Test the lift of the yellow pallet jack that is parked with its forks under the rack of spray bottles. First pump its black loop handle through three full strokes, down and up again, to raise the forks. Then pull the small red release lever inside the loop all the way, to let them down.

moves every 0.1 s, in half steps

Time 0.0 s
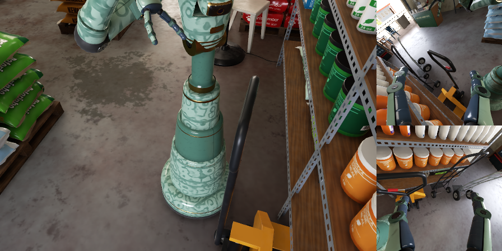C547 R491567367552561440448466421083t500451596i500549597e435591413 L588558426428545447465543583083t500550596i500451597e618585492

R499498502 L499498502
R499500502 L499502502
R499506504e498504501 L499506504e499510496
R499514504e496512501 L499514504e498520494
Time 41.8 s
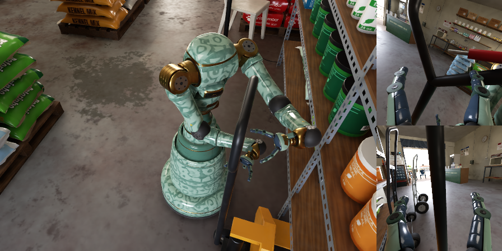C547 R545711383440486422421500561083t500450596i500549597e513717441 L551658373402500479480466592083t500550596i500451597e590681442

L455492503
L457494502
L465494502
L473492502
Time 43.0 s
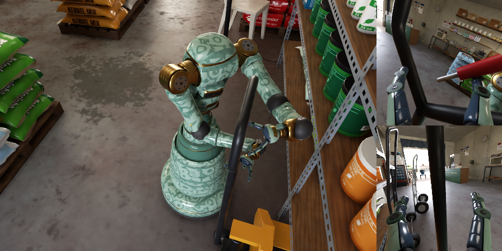C547 R545711384440486422421500561083t500450596i500549597e513717441 L541647372402500479480467592083t500552596i500451597e586676437

L495486491
L496488493t500496501
Lt500494502
Lt500492503
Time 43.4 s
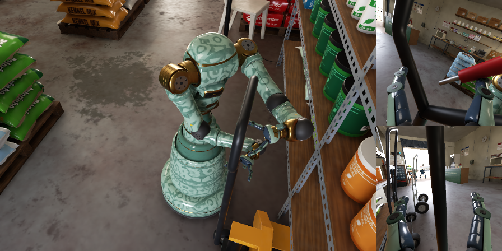C547 R545711384440486422421500561083t500450596i500549597e513717441 L541647371402500479480468593083t500556593i500451597e585674436

Lt500491504
Lt500489505
L498494499t500488505
L499500504t500487505
L501508510t500487505
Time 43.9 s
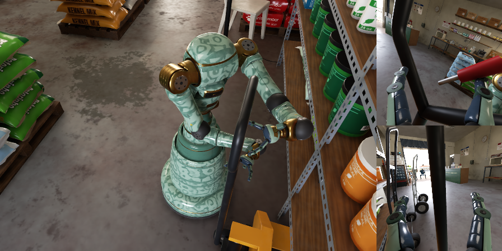C547 R545711384440486422421500561083t500450596i500549597e513717441 L541647371402500479480468593083t500552595i500451597e585675437

L503518516t500488505
L505528515
L505536509
L503536503
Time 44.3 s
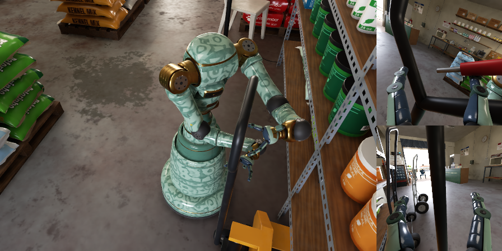C547 R545711384440486422421500561083t500450596i500549597e513717441 L543652374402500479480467592083t500547598i500451597e587680440

L508530500t500494502
L520522498t500496501
L539514499t500498500
L554508507t500504498
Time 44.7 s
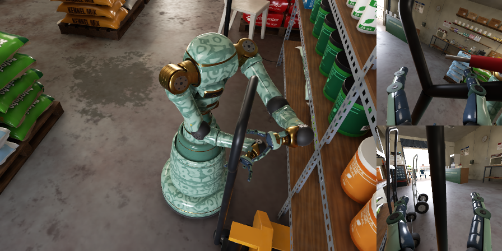C547 R545711383440486422421500561083t500450596i500549597e513717441 L548658373402500479480466592080t500542599i500451597e588681441

L567500522t500507498
L574494538t500507498
L569490557
L558488568
